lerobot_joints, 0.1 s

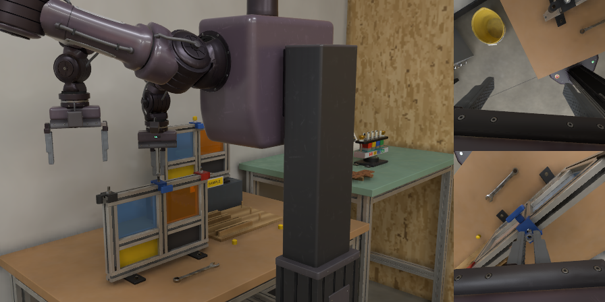R joints 105 8 -116 93 -66 13 -150, 458 3 1016, 0 0 -100, 59 81 0, 12. L joints 147 68 -140 130 -82 16 -66, 363 306 1115, 0 0 -100, -50 -87 0, 110. Torso joints 838. Base. Camera -686 857 1344, 70 -69 -19, -71 -71 -1
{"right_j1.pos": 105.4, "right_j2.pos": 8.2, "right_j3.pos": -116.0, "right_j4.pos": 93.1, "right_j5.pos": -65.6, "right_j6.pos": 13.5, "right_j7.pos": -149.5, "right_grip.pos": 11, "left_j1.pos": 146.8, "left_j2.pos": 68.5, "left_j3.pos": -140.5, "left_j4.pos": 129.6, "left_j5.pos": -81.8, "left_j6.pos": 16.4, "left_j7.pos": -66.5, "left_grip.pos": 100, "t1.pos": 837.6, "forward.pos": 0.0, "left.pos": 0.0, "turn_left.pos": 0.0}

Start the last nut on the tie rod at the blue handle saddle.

{"right_j1.pos": 104.9, "right_j2.pos": 8.0, "right_j3.pos": -116.3, "right_j4.pos": 92.6, "right_j5.pos": -65.3, "right_j6.pos": 13.4, "right_j7.pos": -149.8, "right_grip.pos": 0, "left_j1.pos": 146.8, "left_j2.pos": 68.5, "left_j3.pos": -140.5, "left_j4.pos": 129.6, "left_j5.pos": -81.8, "left_j6.pos": 16.4, "left_j7.pos": -66.5, "left_grip.pos": 100, "t1.pos": 837.6, "forward.pos": 0.0, "left.pos": -0.3, "turn_left.pos": 0.0}
